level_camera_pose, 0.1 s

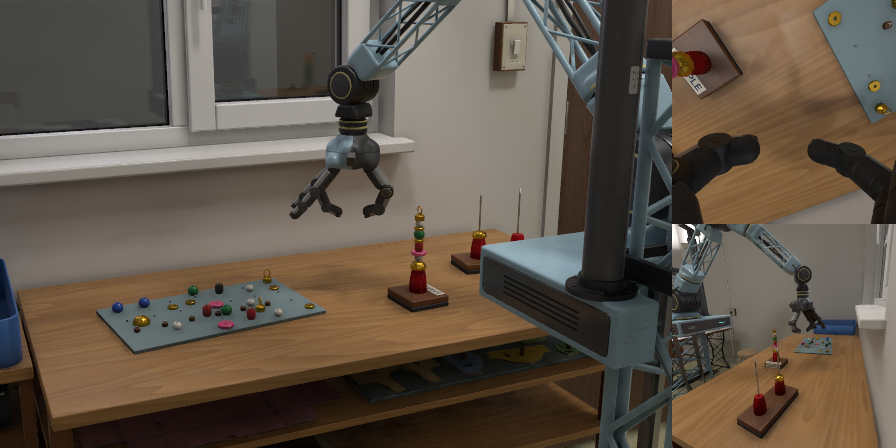R 35 460 1779, 0 100 -1, -99 0 11, 42, tips 0 -34 158, 30 119 162, 0 32 161, -30 125 157. Base. Camera 629, 0 26 97, 100 0 0
R509615695500600499401500511042t500500500i500500500m500500500r500500500 B500500500

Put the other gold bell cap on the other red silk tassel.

R497617689499600499400500506043i500503497r500499501
